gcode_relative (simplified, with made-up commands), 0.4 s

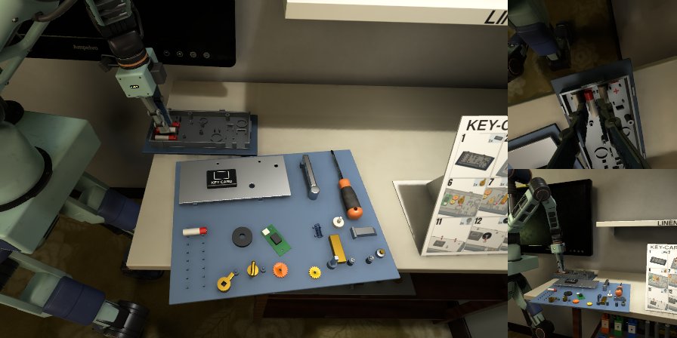R 203 279 56, 13 2 -99, -15 99 0, 18. Base. Camera 506 -229 613, -7 59 -81, 99 16 3

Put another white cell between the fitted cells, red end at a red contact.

G91 G1 X-0.7 Y-0.2 Z2.6 A-0.6 B6.7 C0.3 S18.2
